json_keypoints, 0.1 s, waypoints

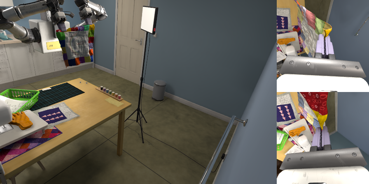R 542 -190 745, 49 1 -87, 87 0 49, 2. L 538 31 780, 50 0 -86, 86 1 50, 2. Base. Camera 1686 -845 946, -51 73 -46, 78 61 9
{"right": {"points": [483.4, -190.7, 849.5, 532.4, -189.7, 739.4, 551.8, -189.6, 750.2]}, "left": {"points": [477.9, 30.9, 883.9, 547.6, 31.5, 785.6, 528.7, 31.4, 774.6]}, "base": [0.0, 0.0, 0.000]}

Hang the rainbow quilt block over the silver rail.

{"right": {"points": [483.8, -191.0, 847.8, 533.8, -190.7, 738.2, 551.2, -190.6, 748.0]}, "left": {"points": [478.5, 32.2, 883.3, 547.4, 33.3, 784.5, 530.1, 33.4, 774.5]}, "base": [127.7, 0.9, -0.003]}
